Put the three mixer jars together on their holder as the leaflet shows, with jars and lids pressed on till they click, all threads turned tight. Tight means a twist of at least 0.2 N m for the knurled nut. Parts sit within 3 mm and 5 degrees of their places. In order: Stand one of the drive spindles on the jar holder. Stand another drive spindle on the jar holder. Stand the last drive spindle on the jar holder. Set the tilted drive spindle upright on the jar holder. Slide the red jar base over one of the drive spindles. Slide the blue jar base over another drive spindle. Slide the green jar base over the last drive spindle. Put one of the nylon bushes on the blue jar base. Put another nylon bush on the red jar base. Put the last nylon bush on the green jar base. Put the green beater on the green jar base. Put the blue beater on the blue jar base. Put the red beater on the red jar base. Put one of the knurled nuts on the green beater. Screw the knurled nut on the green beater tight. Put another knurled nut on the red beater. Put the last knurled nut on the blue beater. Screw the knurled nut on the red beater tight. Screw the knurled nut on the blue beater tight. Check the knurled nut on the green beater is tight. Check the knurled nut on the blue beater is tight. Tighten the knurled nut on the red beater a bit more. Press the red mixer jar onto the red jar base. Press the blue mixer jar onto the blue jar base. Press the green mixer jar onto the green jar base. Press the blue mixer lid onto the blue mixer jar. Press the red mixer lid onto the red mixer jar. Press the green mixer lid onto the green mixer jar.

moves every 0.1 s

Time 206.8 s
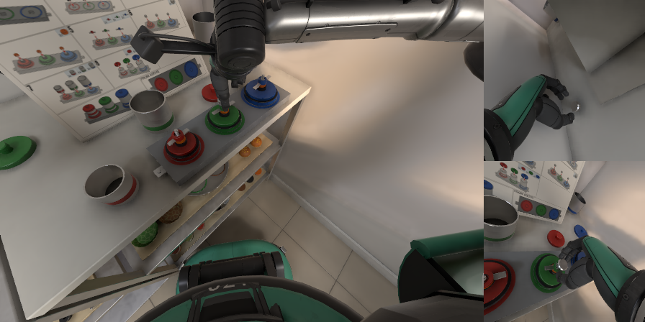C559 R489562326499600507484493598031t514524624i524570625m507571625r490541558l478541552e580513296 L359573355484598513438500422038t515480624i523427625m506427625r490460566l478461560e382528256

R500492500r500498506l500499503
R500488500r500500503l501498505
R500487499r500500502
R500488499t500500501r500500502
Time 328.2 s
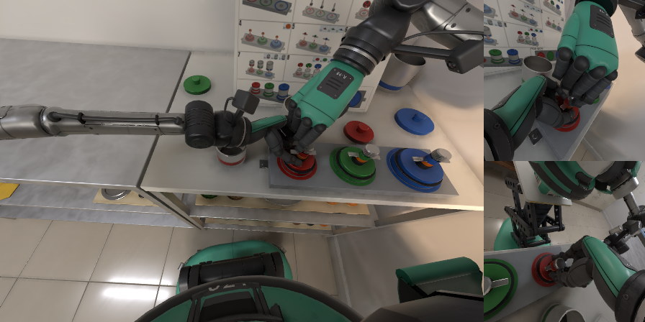C559 R532562296500600501429501429012t514529624i515567625m507545563r490543556l478542551e613530270 L532572296573553457448502414016t520476624i518433624m506456573r490460565l478461558e403534276

Rt500498500i500501500
Rt500493500i500506500m500498503r500498504l500499503
Ri500508500m500500506r500499503
Ri500505500m500500506r500498507l501498506
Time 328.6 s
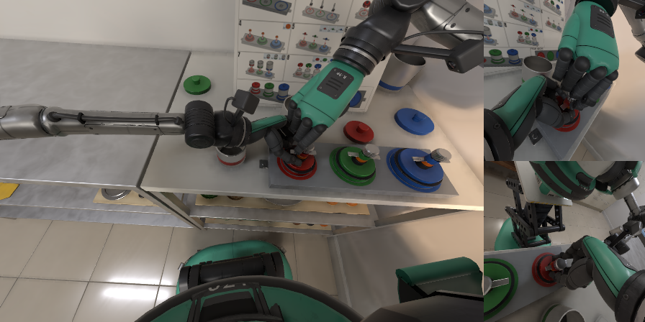C559 R532562296501600501430501429021t514523624i515574625m507544567r490542559l478541554e613530270 L532572296573553457448502414016t520476624i518433624m506456573r490460565l478461558e403534276

Rt501500500i501500500m499500508r500498508l501498506
R502501499499496501500t501508499i501491499m500499505r500499505l501499504
R502501498499490501500t501501501i500498500m500499504r500500503l500500502
R501500498499483500500t500505499i500495499m500500501
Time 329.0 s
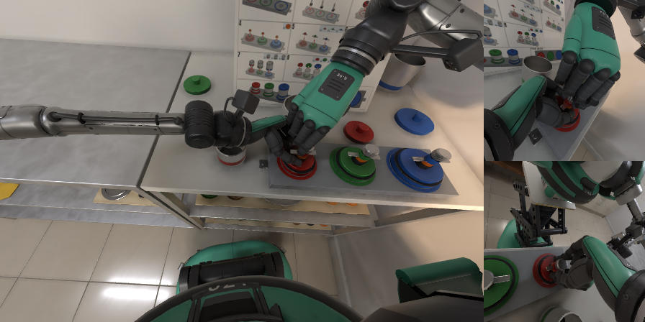C559 R532563296500600500437500422016t515526624i515570625m506543574r490540566l478539559e613530271 L532572296573553457448501414016t519476624i518433624m506456573r490460565l478461558e403534276

R500500500499478500500t500497501i500501501m500500501
R500500501500479500500
R501500501500484500500e490499512
R501500500500491500500
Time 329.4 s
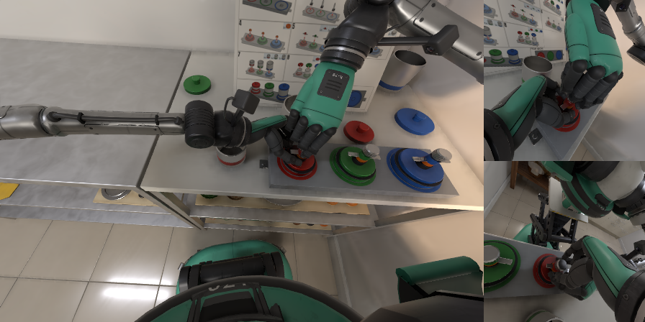C559 R532562295500600500460500408018t515524625i516570626m506543574r490540566l478539559e608531277 L532572295573553457448502414016t520476624i518433624m506456573r490460565l478461558e403534276

hold
R500500501500499500500
hold
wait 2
R501500500500501499500t500506500i500493500
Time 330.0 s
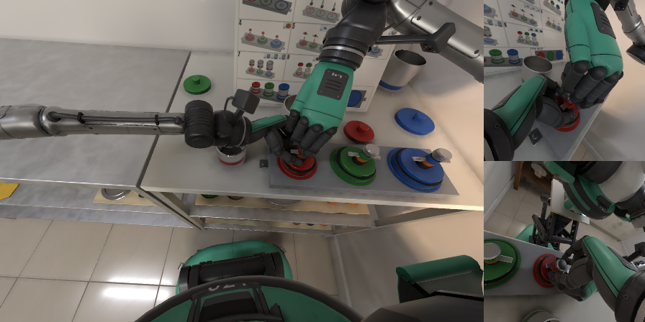C559 R532562295500600500462500408018t515524625i516570626m507543574r490540566l478539559e607531278 L532572295573553457448502414016t519476624i518433624m506456573r490460565l478461558e403534276

R500500500500502499500
Rt500506500i500493500
R500500501499502500500t500505499i500492498
R501500501499508500500t502517494i503480493m500500498r500500498l501500498
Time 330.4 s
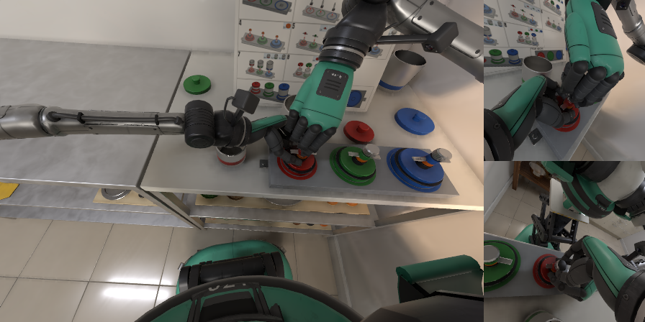C559 R532562295501600500459500409012t515528625i515566626m507543574r490540566l478539559e607531278 L532572296573553457448502414016t519476624i518433624m506456573r490460565l478461558e403534276

R501501501500515500500t503528489i505471488m500500497r500500497
R501500501501519500500t503530488i505470487m500500497r500500497l501501497
R501500501500520500500t506535485i507465483m500500497r500500497
R501500501500519501500t508535484i506464482m500500497r500500497l501500498
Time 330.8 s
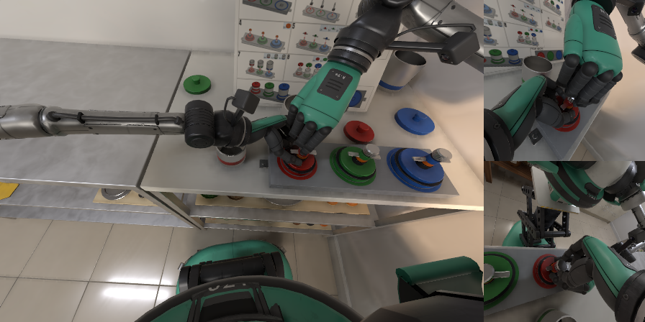C559 R532562295501600500438500421009t510530624i517564626m507543571r490540563l479540556e612530272 L532572295573553457448502414016t519475624i518433624m506456573r490460564l478461558e403534276

R501500501500518500500t510534485i505465483m500500497r500500497l500500498
R500500501500512500500t512532486i505467484m500500497r500500497l500500498
Rt513529488i504470486m500500497l500500498
R500500502t513527489i503472488m500500497r500501497l500501498
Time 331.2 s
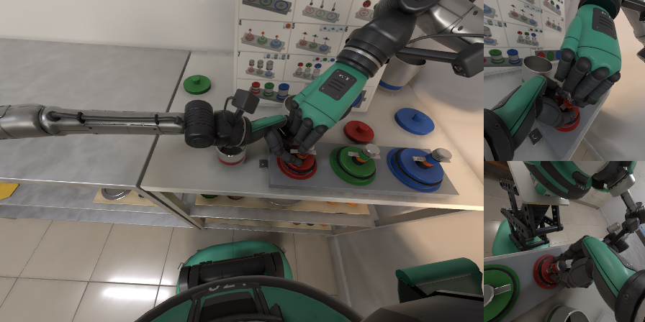C559 R532562295501600499426500433009t509530624i517563626m507544567r490540560l479540554e614530268 L532572296573553457448502414016t519475624i518433624m506456573r490460565l478461558e403534276

Rt512526490i503475489m500500497l500501498
Rt512525491i502475490
Rm500501498r500501499l500501499
Rt511526491
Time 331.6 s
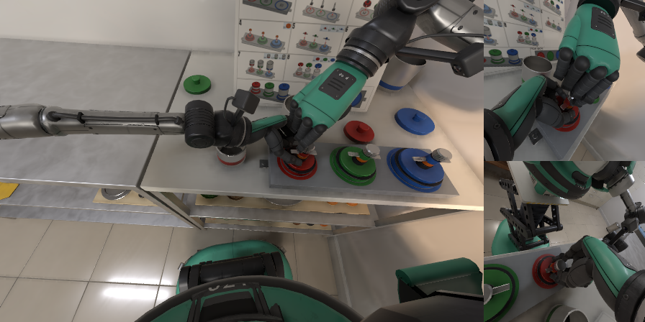C559 R532562295500600500426500433009t513530624i515563625m507544564r490541557l478541552e614530268 L532572295573553457448502414016t520475624i518433624m506456573r490460565l478461558e403534276

hold
R502500499500501500500t509527489i505474489r500501499
R502500499500506500500
R502500499500511500500
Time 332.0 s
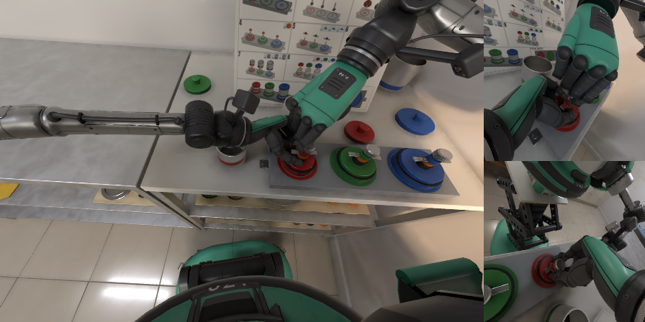C559 R532562296500600500423500436009t514530624i515563625m507545563r490543556l478542551e615529267 L532572295573553457448502414016t520476624i518433624m506456573r490460565l478461558e403534276

R502500498500514500500t509528489i505473489
R502500498500515500500t509529488i505472488
R502500498500515500500t510529488
R502500498499514500500t512528489i505473489
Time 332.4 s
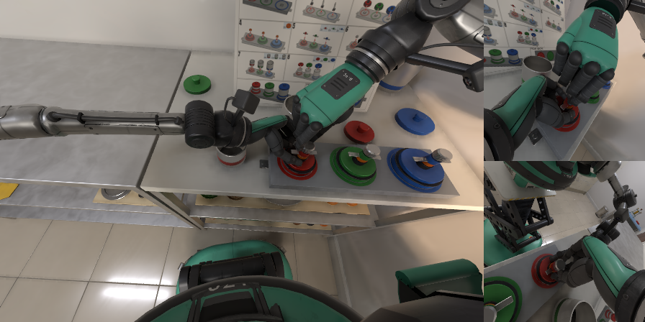C559 R532562296500600500412500453008t511531623i516563625m507545563r490543556l478542551e618528262 L532572295573553457448502414016t519476624i518433624m506456573r490460565l478461558e403534276

R502500499499510500500t513527489i504474489
hold
Rt514525490i502475489
Rt514524491i499473488
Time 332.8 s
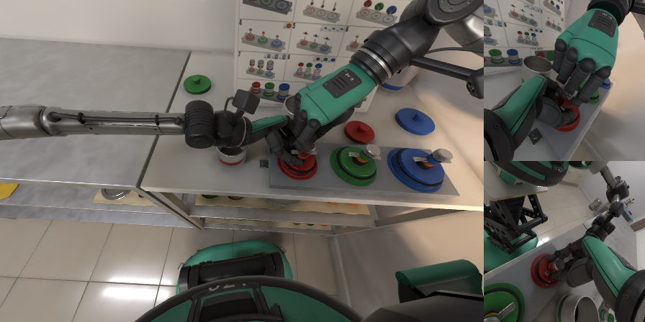C559 R532562296499600500408499461007t512531623i524563626m507545563r490543556l478542551e619528259 L532572295573553457448502414016t520476624i518434624m506456573r490460564l478461558e403534276

Rt514532485i499466482
Rt514534484
Rt513531486i505473487
Rt513528488i505476489
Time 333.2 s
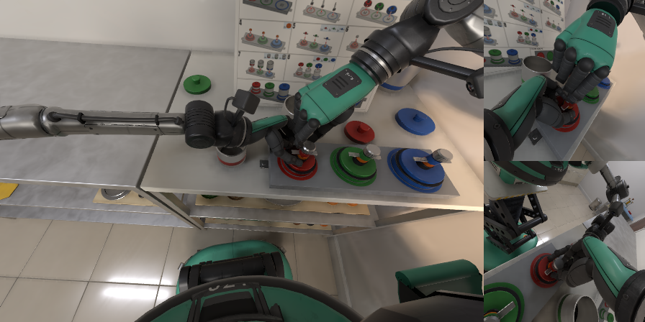C559 R532562296499600500408500461005t514533623i516561625m507544563r490543556l478542551e619528259 L532572295573553457448502414016t519476624i518434624m506456573r490460565l478461558e403534276

R502500495499499499500t510520492i503482493
R502501497499497499500t503507498i501493498
R501501500500494500500t499500500i500500499
Rt500499500i500500499 L500508500
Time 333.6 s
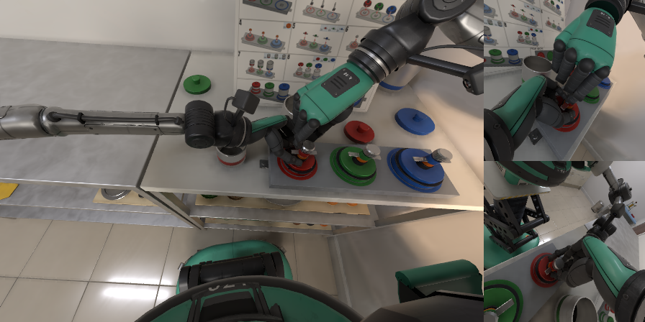C559 R532562297500600500410500457008t513531623i515563625m507545563r490543556l478542551e618528261 L532572295573553457448502414016t520476624i518434624m506456573r490460564l478461558e403534276

R501500500t501498500i500500499
Rt501498500i500501500 L500508500
Rt501494500i500504500m500500502r500499501l500499501
Rt501492501i500508501m500499506r500497503l500500503
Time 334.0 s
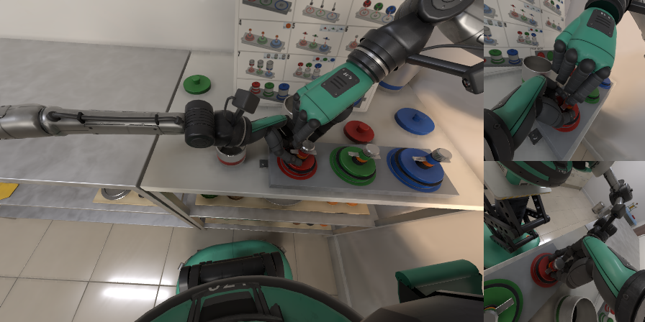C559 R532562297500600500410500456014t514527624i515567625m507544564r490542557l478541552e618528262 L532572296573553457448501414016t519476624i517434624m506456573r490460565l478461558e403534276

Ri500508501m500498507r500498506l500499503
R501500500499498500500t501499501i500502501m500499507l501497504
R501500498499491500500i500498500m500500505r500500503l501498504
R501500496500482500500r500500502l501499504e493500513 L500509500
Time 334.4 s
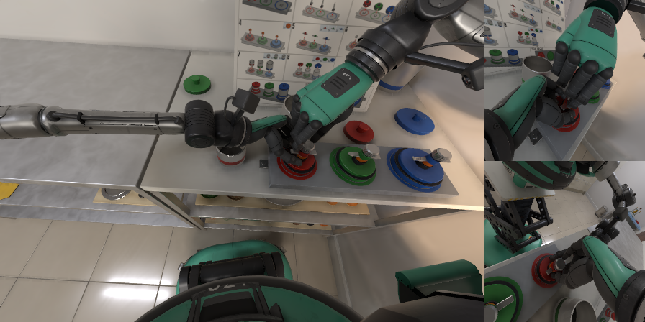C559 R532562296500600500414500448018t515524625i515571626m507543572r490540562l479539557e617529263 L532572296573553457448501414016t519476624i517434624m506456573r490460565l478461558e403534276

R501500497500468500500r500500502
R501500500500458500500m499501501r500500502
R500500501500460500500r500500502l500500501
R500500501500469500500r500500502
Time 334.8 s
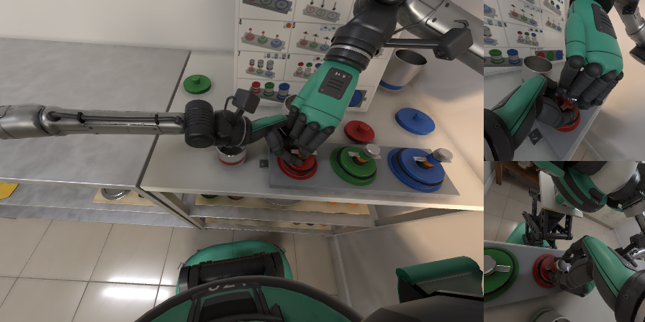C559 R532562295499600500453500412018t515524625i515570625m506544574r490540565l479539559e610531274 L532572295573553457448502414016t520476624i517434624m506456573r490460564l478461558e403534276

R500500501500483499500m500500501
hold
R501500500500499500500
hold
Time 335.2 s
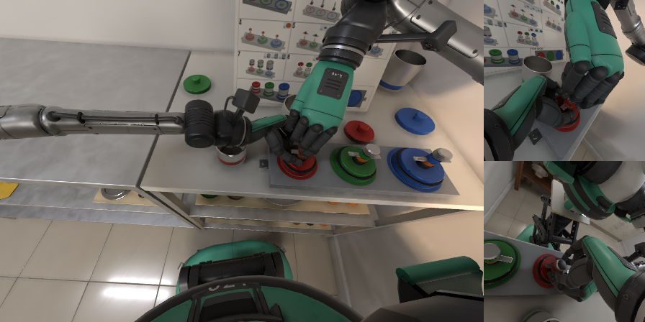C559 R532562295500600500462500407018t515524625i515570625m506543574r490540566l479539559e607532278 L532572295573553457448502414016t520476624i517434624m506456573r490460565l478461558e403534276

hold
R500501501
hold
hold
R501500501499502500500
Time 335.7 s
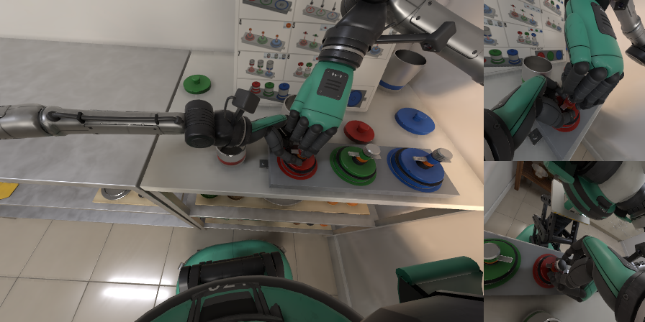C559 R532562295500600500462500408018t515524625i515570625m506543574r490540566l479539559e607532278 L532572295573553457448502414016t520476624i517434624m506456573r490460565l478461558e403534276

R501501501499503500500
hold
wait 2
Rt500506500i500495500
hold
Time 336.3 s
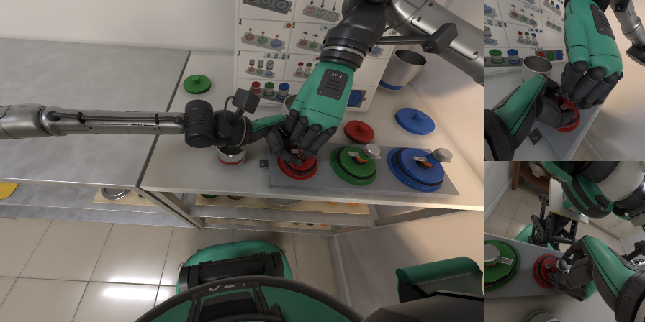C559 R532562295500600499460499409016t515525625i515569625m506543574r490540566l479539559e607532277 L532572295573553457448502414016t520476624i517434624m506456573r490460565l478461558e403534276

Rt500506500i500495500
Rt500502499i500498499
Rt502513496i502487496m500500498r500500499l500500499
Rt503525491i504475491m500500497r500500497l501500498
Rt504533486i506467486m500500497l501500497
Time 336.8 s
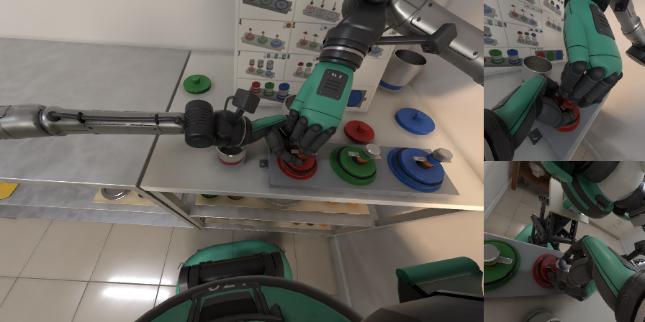C559 R532562295500600499460499409010t515530624i516565625m506544573r490540565l479539558e607532277 L532572295573553457448502414016t520476624i517434624m506456573r490460565l478461558e403534276

Rt505534485i506466485m500500497r500500497
Rt505535484i506466484m500500497r500500497l501500497
Rm500500497r500500497
R502500500500504500500m500500497r500500497l500500498
R502500500500511500500m500500497r500500497l500500498
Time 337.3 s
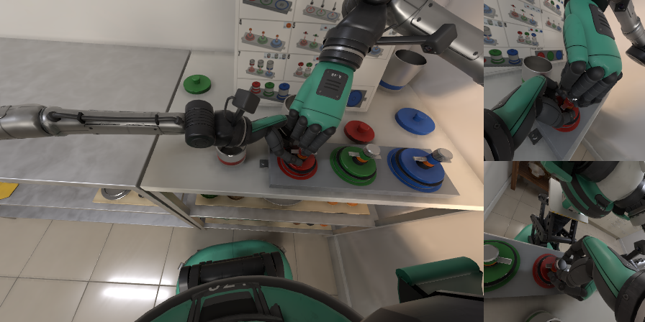C559 R532562295500600499458499409009t514531624i516565625m506544568r491540560l480539554e608532277 L532572295573553457448502414016t520476624i517434624m506456573r490460565l478461558e403534276

R502500500500517500500e511494487
R501500500500520500500m500500497r499501498l500501498
R501500500500520500500
R501500500500519500500t511534484m500501498l500501499
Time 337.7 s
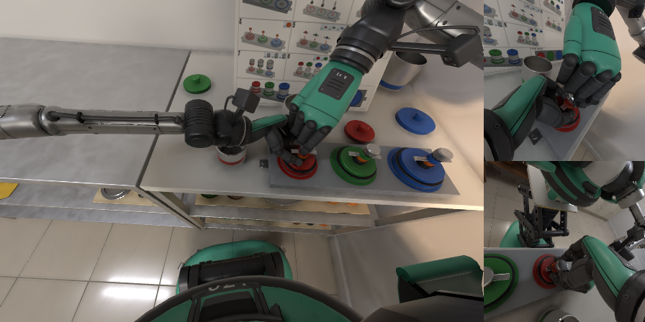C559 R532562295500600499435499424008t509531623i517564625m506544564r490540557l479540552e613530271 L532572295573553457448502414016t519476624i517434624m506456573r490460565l478461558e403534276

R501499501500515500500i505468484m500501498r500501499l500501499
R501499501500508500500
Rt515533485i504469485r500502499l500501499
Rt517533485i505470486
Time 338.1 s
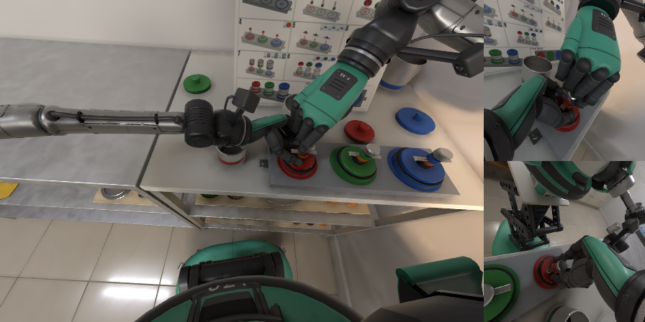C559 R532562295500600499426499433008t507531623i517563625m506545562r490542556l478541551e615529268 L532572295573553457448502414016t520476624i517434624m506456573r490460565l478461558e403534276

hold
Rt517532486i504471487l500501500
hold
Rt517532486
Rt518532486i505472488
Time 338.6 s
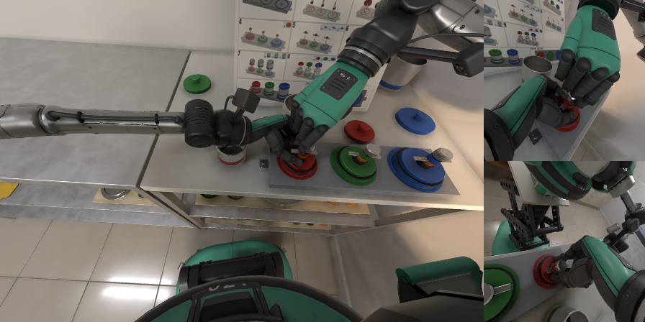C559 R532562295500600499426499432009t508531623i516564625m506545562r490543556l478542551e615529268 L532572295573553457448502414016t519476624i517434624m506456573r490460565l478461558e403534276

R501500501500494500500t509517495i502485495
R501500501500482500500t498501500i501500500
R501500501499480500500t497500500i501500500
R500500501499488500500t497499499i501500500
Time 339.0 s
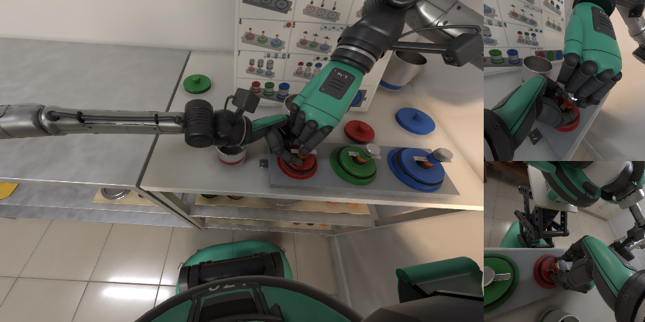C559 R533562295500600499441499420012t510528624i516566625m506545562r490543556l478542551e611530272 L532572295573553457448502414016t520476624i517434624m506456573r490460565l478461558e403534276

Rt498499499i500501500
Rt499498499i500502499
Rt503492500i500507499m500499504r500499502l501498502
Rt505494501i500506500m500499506r500498506l500499502
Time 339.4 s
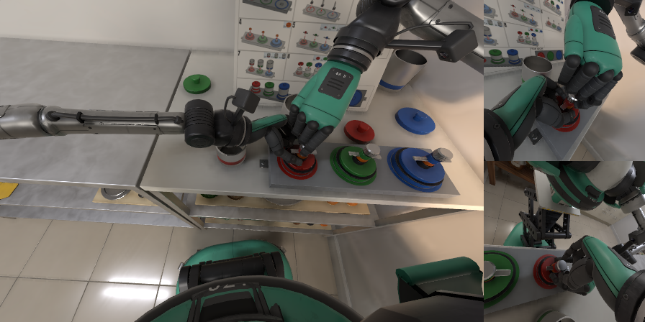C559 R533562295500600499443499418017t509526623i516569625m506544563r490542557l478542551e611531273 L532572295573553457448502414016t520476624i517434624m506456573r490460565l478461558e403534276

Rt505496501i499503501m500500507l500499504
R501499501t503499501i499499501m500500506l500499503 L500507500t495502500i498494501
R501495501t502500500m500500505r500500502l501498504 L500504499t496505500i498492501m500500501r500500501
R501491501i500499500m500500502r500500502l501498503 L500502499t496508500i498489501l501500501
